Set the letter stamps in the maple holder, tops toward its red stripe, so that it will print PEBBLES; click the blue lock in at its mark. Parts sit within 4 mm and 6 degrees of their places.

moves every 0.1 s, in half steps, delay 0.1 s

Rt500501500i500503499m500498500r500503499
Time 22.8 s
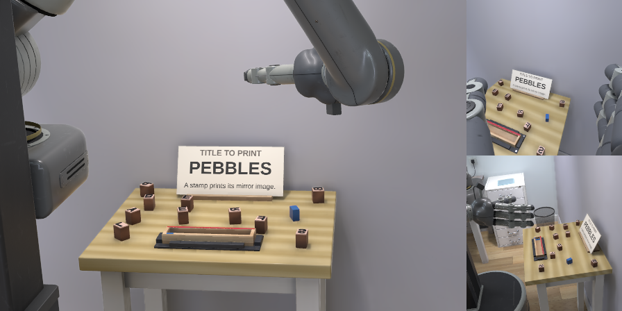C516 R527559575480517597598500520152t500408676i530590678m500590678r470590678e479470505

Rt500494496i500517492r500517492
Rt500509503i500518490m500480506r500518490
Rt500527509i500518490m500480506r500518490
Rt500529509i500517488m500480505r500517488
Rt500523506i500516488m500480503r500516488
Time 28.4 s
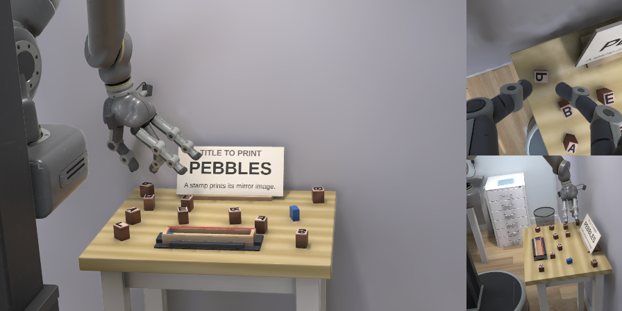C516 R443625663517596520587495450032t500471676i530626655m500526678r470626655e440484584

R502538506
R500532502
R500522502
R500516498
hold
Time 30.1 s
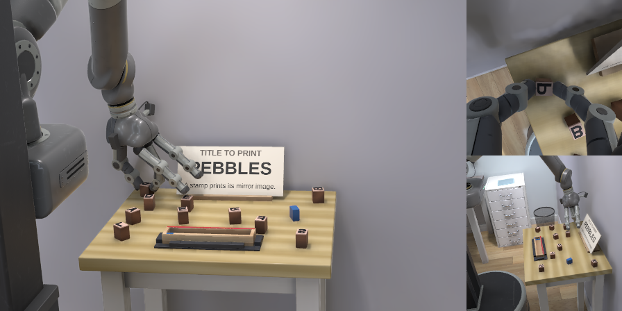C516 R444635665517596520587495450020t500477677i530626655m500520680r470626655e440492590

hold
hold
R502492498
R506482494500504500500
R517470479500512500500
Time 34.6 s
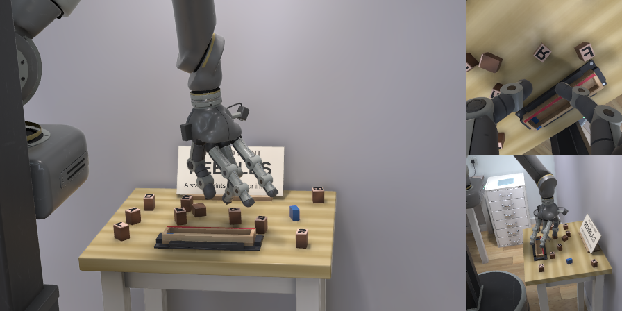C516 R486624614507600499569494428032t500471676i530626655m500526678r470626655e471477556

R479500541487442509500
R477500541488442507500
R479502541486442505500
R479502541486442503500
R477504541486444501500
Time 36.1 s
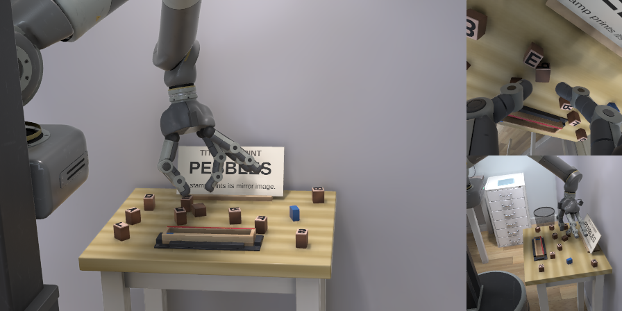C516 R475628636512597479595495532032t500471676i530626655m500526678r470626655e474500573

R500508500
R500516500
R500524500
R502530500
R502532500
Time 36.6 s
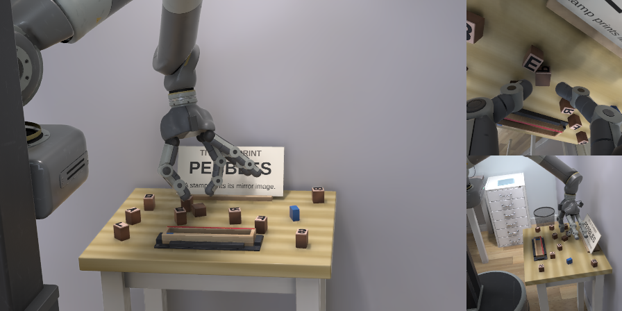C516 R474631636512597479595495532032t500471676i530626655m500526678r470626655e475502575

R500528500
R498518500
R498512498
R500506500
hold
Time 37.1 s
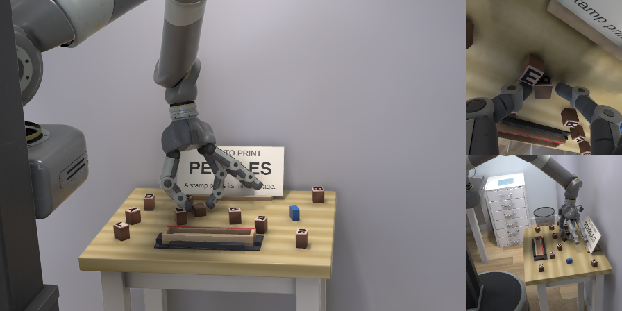C516 R475637636512597479595495532032t500471676i530626655m500526678r470626655e475506576

hold
hold
Rt500506500m500492500
hold
hold
Rt500503500
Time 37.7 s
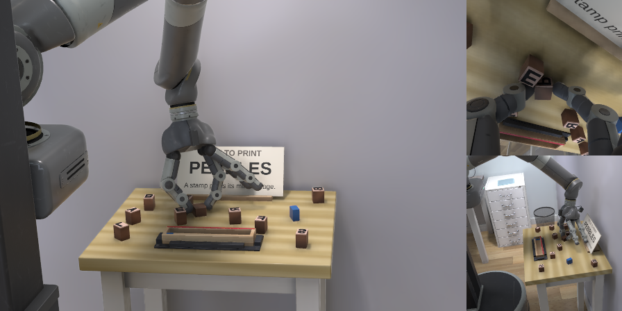C516 R475638636512597479595495532022t500475676i530626655m500521678r470626655e475506576

Rt500504500m500495500
Rt500505499m500493499
Rt500506498m500492498
Rt500507498m500491497
Rt500508497m500490496
Rt500508497m500489495
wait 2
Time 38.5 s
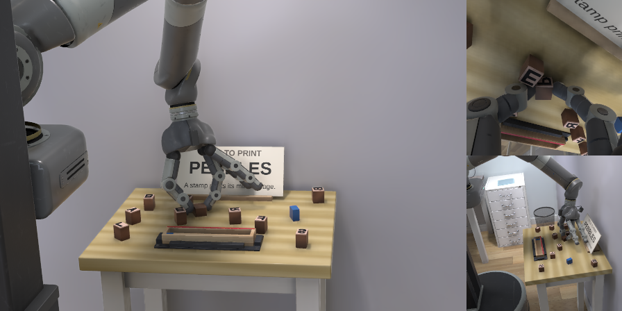C516 R475638636512597479595495532019t500477676i530626655m500520678r470626655e475506576

R500490500
R500480498
R506468494504502500500
R515460491510504503500
R529456482520506507500
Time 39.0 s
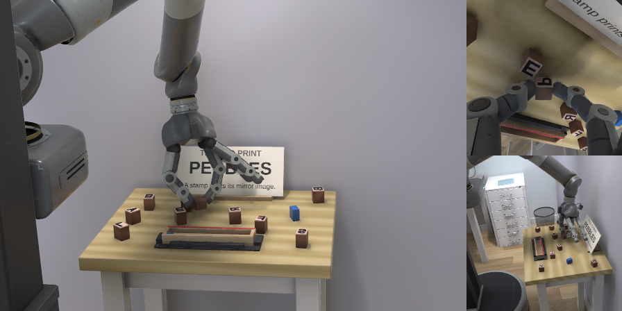C516 R476631635511598482595494531019t500477676i530626655m500520678r470626655e476501572

R542460470529510510500
R554470463539514510500
R561482460543514511500
R563494456547514511500
R563500456549516511500
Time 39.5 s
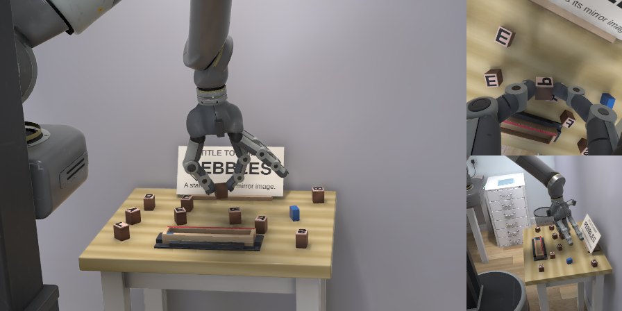C516 R489625628504599513598494519019t500477676i530626655m500520678r470626655e486490549

R565502454550516509500
R563504456550516507500
R548504463542512505500
R534506474532510504500
R529504480526508504500e476476533
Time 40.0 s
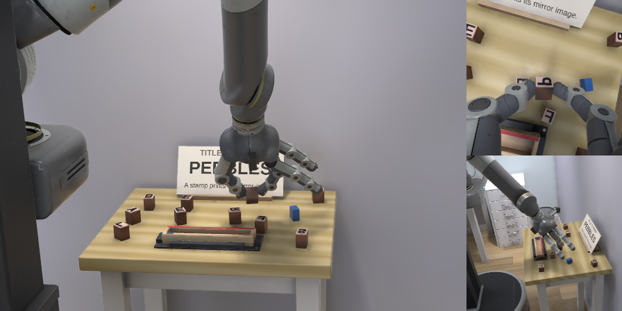C516 R504625617502585552600495504019t500477676i530626655m500520678r470626655e493486524

R531500478526508502500
R544506469534512500500
R561516460546516501500e554564439
R567528456552516499500e574602406
R567534456554516497500e570622408
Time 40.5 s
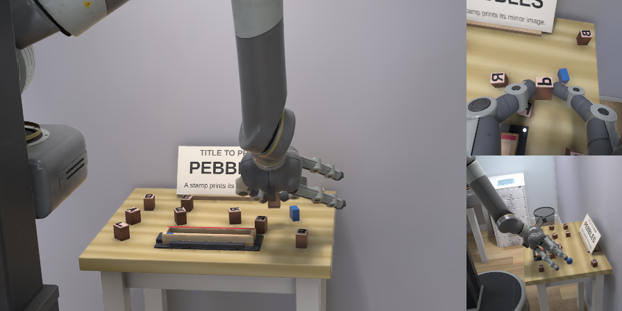C516 R516627610508564577600497492019t500477676i530626655m500520678r470626655e495489522

R556538461548516495500e554624433
R544540469540514494500e539616444
R531534480528510498500e525594453
R519528487516506499500
R506518496
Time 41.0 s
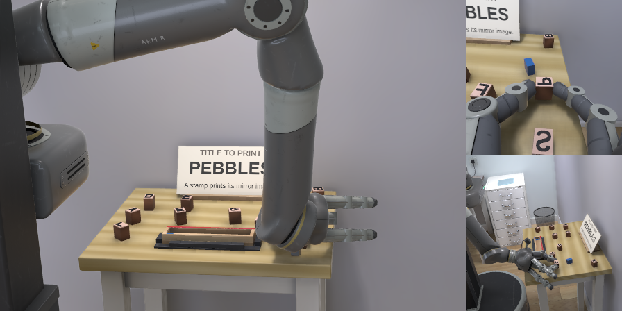C516 R529636601519532593598498480019t500477676i530626655m500520678r470626655e508522503

R500512500
R502506500
R500504500
R500502500502500500500
hold
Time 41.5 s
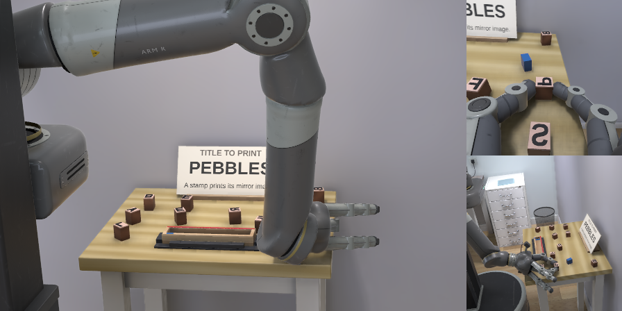C516 R529638601520531593598498480019t500477676i530626655m500520678r470626655e509524503

hold
Rt500493500m500506500
Rt500488500m500511500
Rt500484499m500510499
Rt500493500m500506500
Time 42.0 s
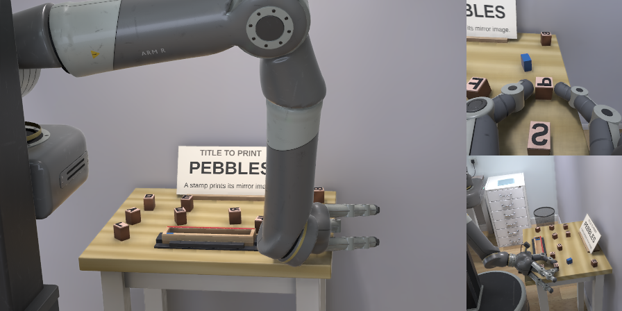C516 R529638601520531593598499480033t500470676i530626655m500527678r470626655e509525503

Rt500501500m500499500
Rt500506500
Rm500497500
hold
Rt500502500
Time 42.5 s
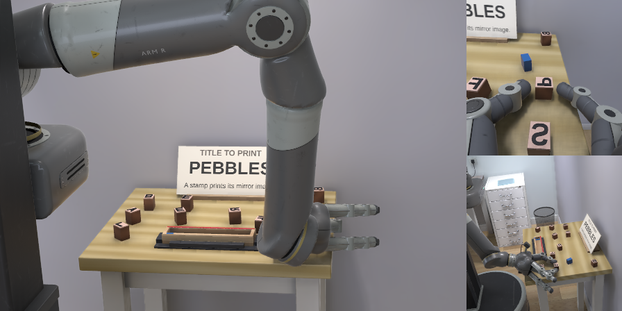C516 R529638601520531593598499480034t500470675i530626655m500527678r470626655e509525503

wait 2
R498498502496500500500
R500494502490500501500
R500490504478500503500
R502490506466502506500
R501490510457502507500
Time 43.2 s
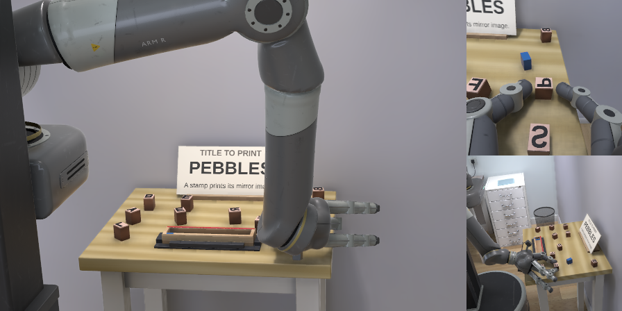C516 R529637602519542589598498480032t500471675i530626655m500527678r470626655e506513510

R501492510451500507500
R501492510453500507500e455416573
R502494508460502506500e461438556
R504494504472502504500
R502496502484500501500
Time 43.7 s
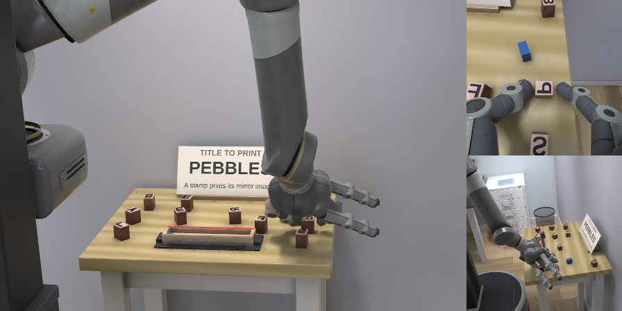C516 R530636603517571568598497480032t500471675i530626655m500527678r470626655e498495525

R502498502
R500500500498500500500
hold
hold
Rt500506500m500492500
hold
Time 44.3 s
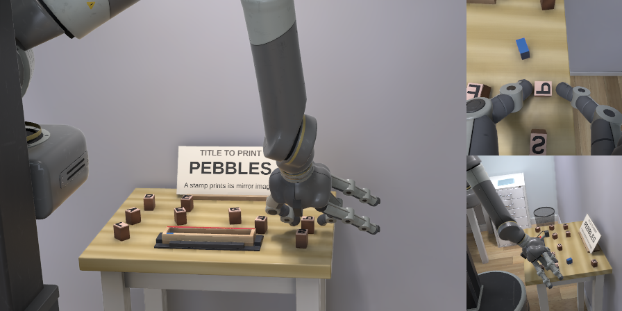C516 R530636603516576563598496480032t500471675i530626655m500527678r470626655e496493528

hold
hold
Rt500504500m500495500
Rt500505501m500493500
Rt500506501m500491500
Rt500507500m500490498
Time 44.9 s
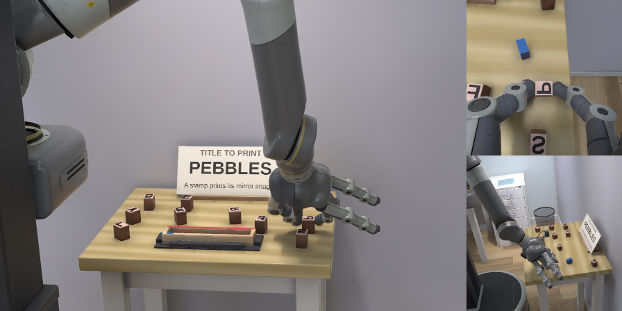C516 R530636603516576563598496480020t500476677i530626655m500520679r470626655e496493528

Rt500507498m500489496
Rt500507496m500490495
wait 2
R500492500
R498482500500496500500
R492470498500486500500
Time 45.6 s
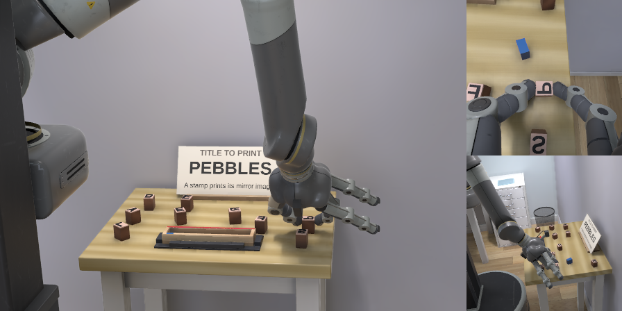C516 R530635603516576563598496480020t500477676i530626655m500520679r470626655e495492528

R488464493500476500500e494480468
R485468491500470500500e486476495
R480476493500468500500e483480521
R478480493500464502500e482484533
R475486488500454502500e490494529
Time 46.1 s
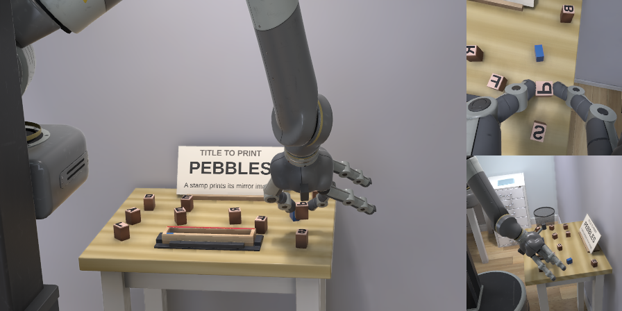C516 R526627602503576565600495502020t500477676i530626655m500520679r470626655e493487525

R469492486500446500500
R467500486500442500500
R467500486500442502500
R465500486498442502500
R465502488500442500500
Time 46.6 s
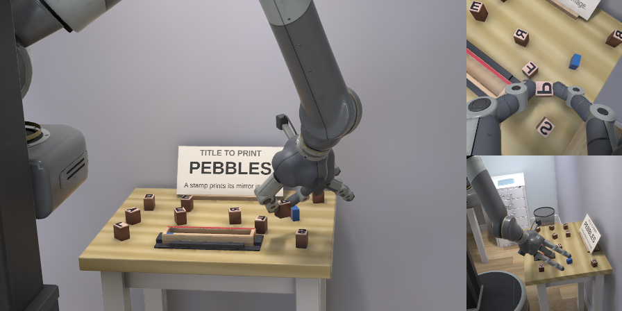C516 R517625598472576558587496549020t500477676i530626655m500520679r470626655e492488531

R467500490500442500500
R467500490500442502500
R464502492500442502500
R464506494500444500500
R468508494500452500500
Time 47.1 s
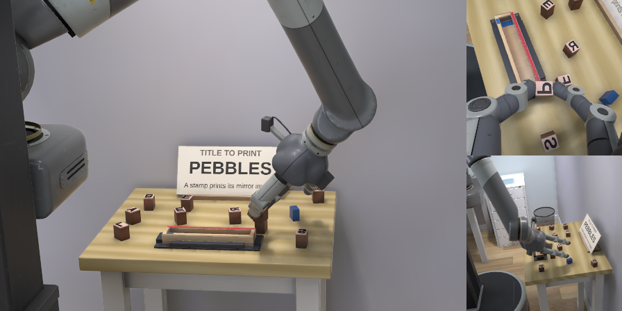C516 R507625594445576534549496587020t500477676i530626655m500520679r470626655e494494538

R474508494500462502500
R484506497500474502500
R492504500500486500500
hold
hold
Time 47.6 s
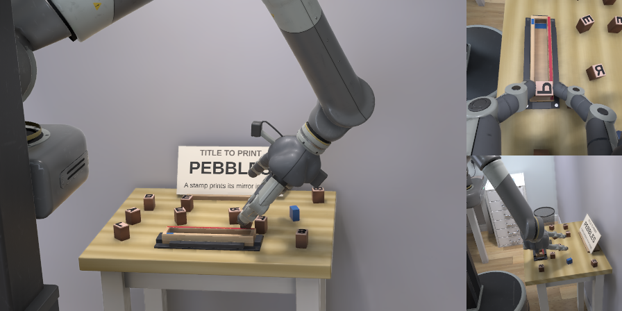C516 R501627593437576516520496598020t500477676i530626655m500520679r470626655e494498544

R498500500
hold
hold
R500504500
R498508500
R498510500
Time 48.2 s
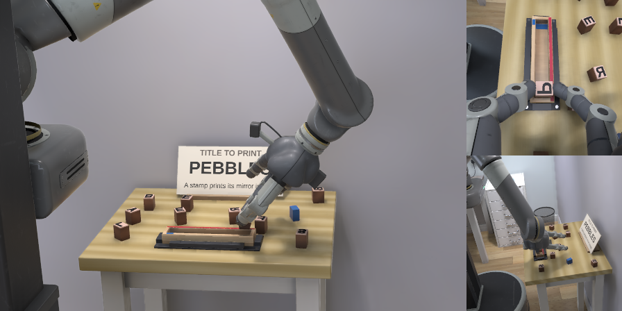C516 R501628593437576516520496598020t500477676i530626655m500520679r470626655e494499544

R498510500
R500512500
R500512500
R500512500
R500510500
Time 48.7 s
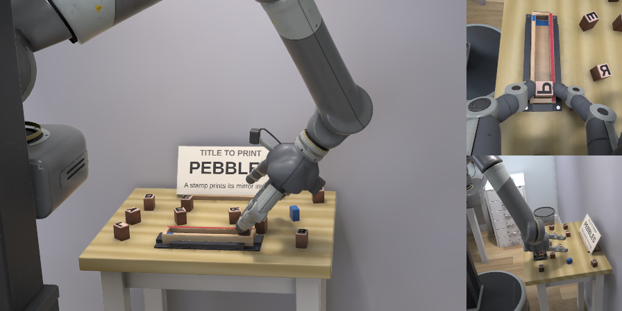C516 R501631593437576516520496598020t500477676i530626655m500520679r470626655e495501545

R500508500
R500504500
R500502500
hold
hold
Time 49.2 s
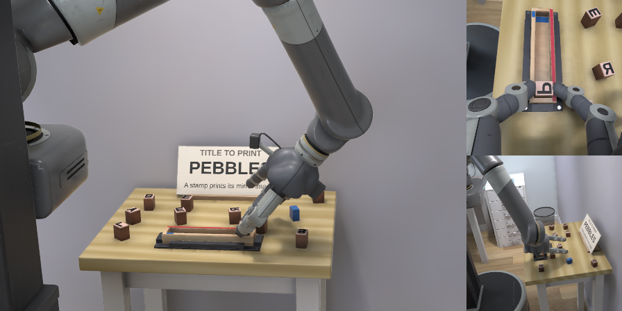C516 R501633593437576516520496598020t500477676i530626655m500520679r470626655e495502545

hold
Rt500490500m500507500
Rt500484499m500510500
Rt500482499m500511500
Rt500494500m500505500
Rt500504501m500499500
Rt500508501m500497500
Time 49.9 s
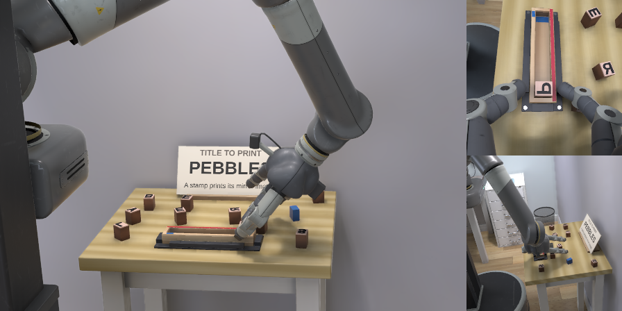C516 R501633593437576516520496598045t500462675i530626655m500530679r470626655e495502545

Rt500507500
hold
hold
hold
R500492500t500501500
R500484500
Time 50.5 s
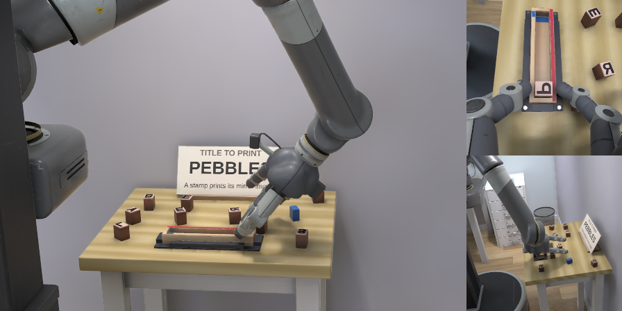C516 R501633593437576516520496598034t500470676i530626655m500527679r470626655e495502545

R498474500500502500500
R498470500498504498500
R494472504498512494500
R488478507499520490500
R483486511495532486500
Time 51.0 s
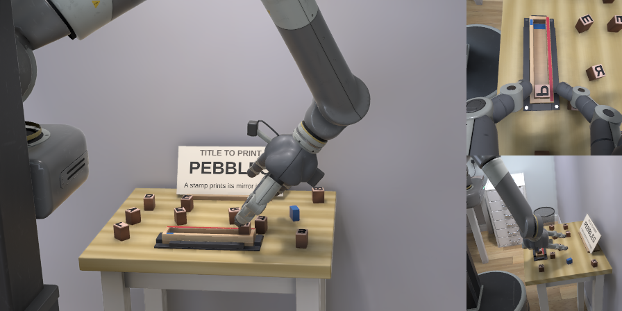C516 R500626593440578518524496597033t500471676i530626655m500527679r470626655e492495544

R477494515493544482500
R473498516491550479500
R471496516487552479500
R471496518485554481500
R471498520485556483500
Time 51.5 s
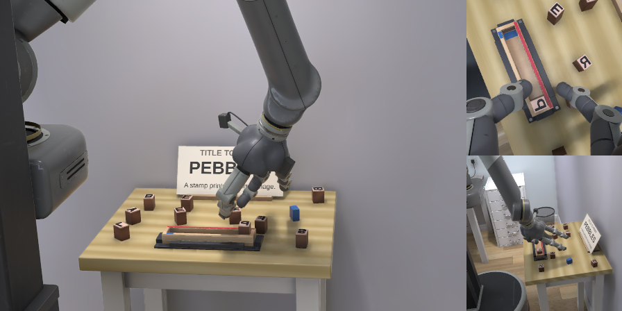C516 R494625597464588531560496580033t500471676i530626655m500527679r470626655e480479543

R471498520485556485500
R471498522485556487500
R470498524485556491500
R470500526486556493500
R472500526490556495500
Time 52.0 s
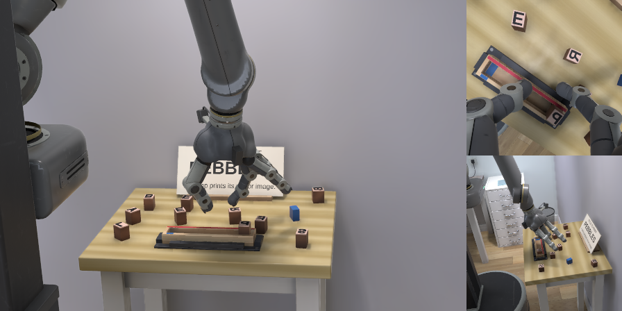C516 R487624603493595529593496537033t500471676i530626655m500527679r470626655e463469553

R472500524492558498500
R472498524496558500500
R470500524498558500500
R471502522502558498500
R470500524504558496500
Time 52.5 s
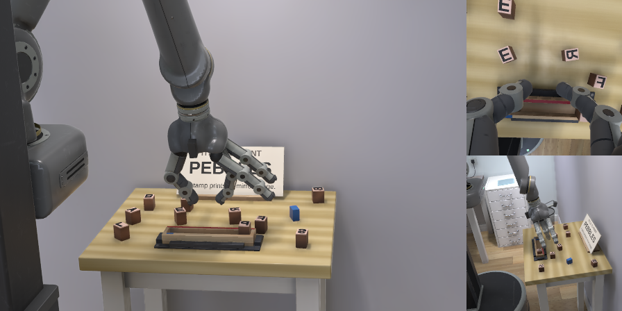C516 R479624610510597522597496477033t500471676i530626655m500527679r470626655e441467567

R473500522506560496500
R470500524508558494500
R470502524511558491500e465504514
R470500524511558489500e473506512
R471504522509556489500
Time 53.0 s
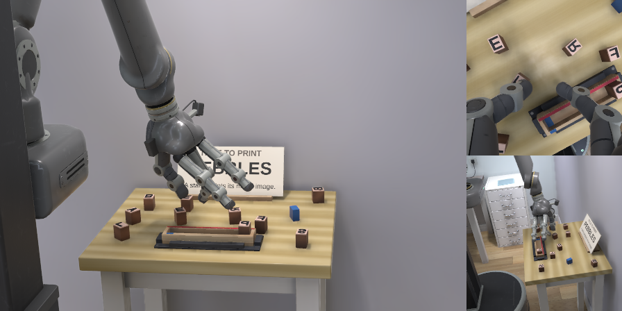C516 R472625616525595520573495431033t500471676i530626655m500527679r470626655e429468573

R471508522509554487500
R475510521507546486500
R481510519505538488500
R489512511502526492500
R494510508502512494500
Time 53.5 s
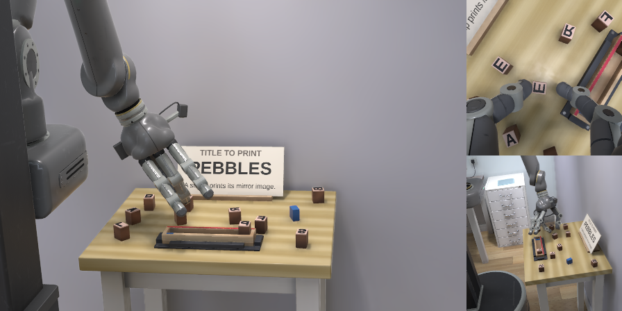C516 R466626622543589510532495405033t500471676i530626655m500527679r470626655e419473580

R498504504502504496500
R498500500
hold
hold
R500506500
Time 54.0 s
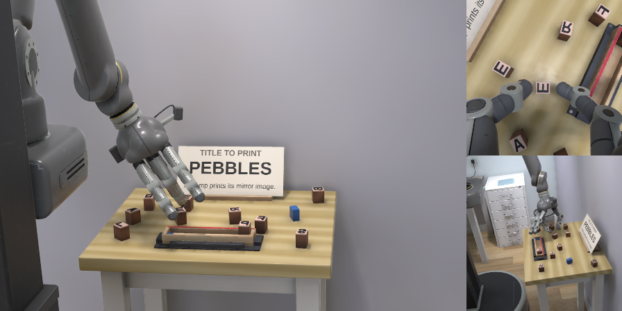C516 R465628622547588509526496404033t500471676i530626655m500527679r470626655e416476582

R502514500
R502520500
R500524500
R500524500
R500522500
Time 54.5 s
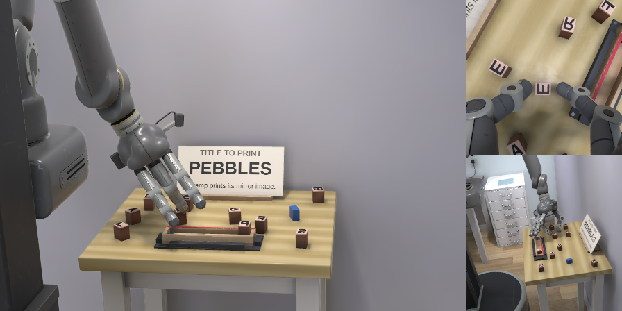C516 R465632622547588509527495404033t500471676i530626655m500527679r470626655e414479585

R500516500
R500510500
hold
hold
hold
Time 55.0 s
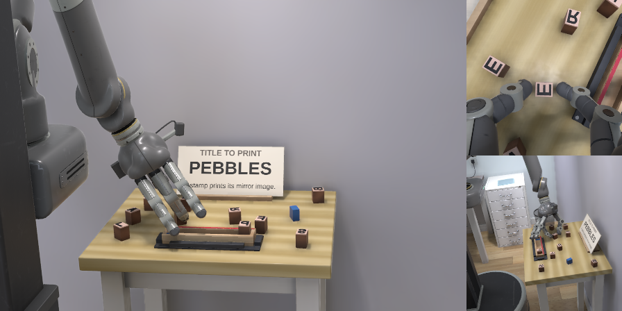C516 R465636622547588509527496404033t500471676i530626655m500527679r470626655e413482588

Rt500506500m500491499
hold
Rm500493500
Rt500503500m500497500
Rt500504500m500496500
Rt500506499m500494499
Rt500507499m500492498
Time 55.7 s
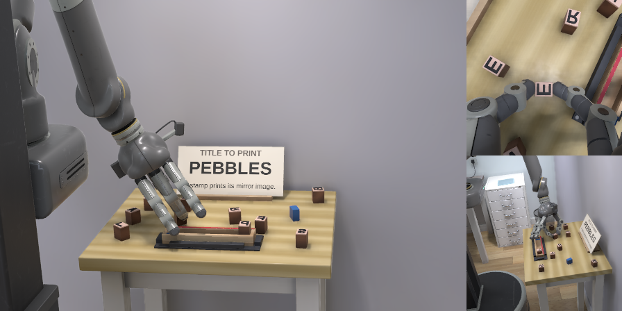C516 R465636622547588509527496404021t500476676i530626655m500520679r470626655e413482588

Rt500507498m500491497
Rt500507498m500489496
Rt500507497m500488495
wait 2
R500492498
R502480496498496502500
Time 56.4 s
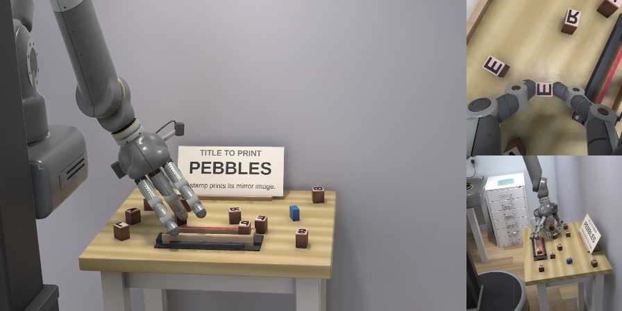C516 R465636622547588509527496404019t500477676i530626655m500520678r470626655e413482588

R506466492498484504500
R513458491500474504500
R515462485498468506500
R515468483496464506500e538460460
R517472483496462506500e567460452
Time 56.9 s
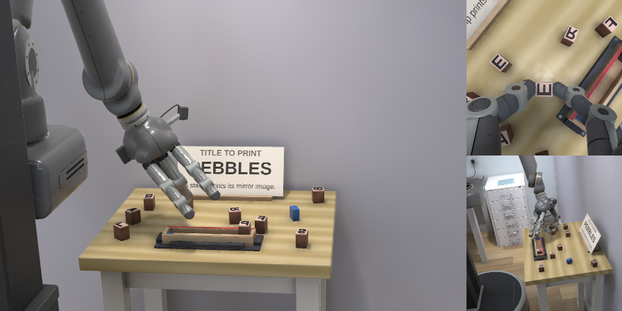C516 R467626620541590516547495412019t500477676i530626655m500520678r470626655e416474580

R517478483498460506500
R517486483498458506500
R519490483496456506500
R519494483494456506500
R519498481496456504500
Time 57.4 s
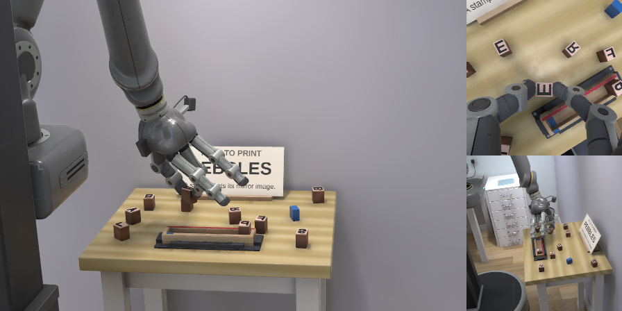C516 R472622615528592526578495437019t500477676i530626655m500520678r470626655e436466567

R519500483496454504500
R523498481496452504500
R521500481496448504500
R521500479498446502500
R523500479500444502500
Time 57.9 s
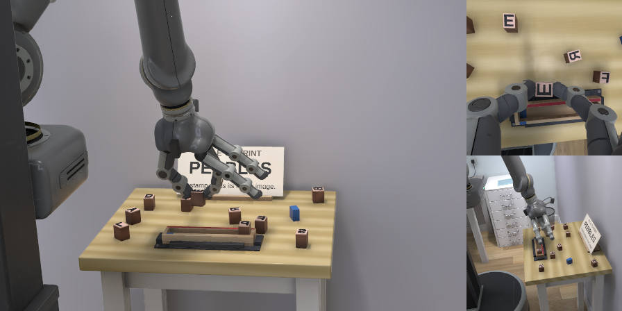C516 R477622610512594531598495479019t500477676i530626655m500520678r470626655e454465555

R525500478500442502500
R525500478500440502500
R525500478502438502500
R525502478504438502500
R527502478506438504500
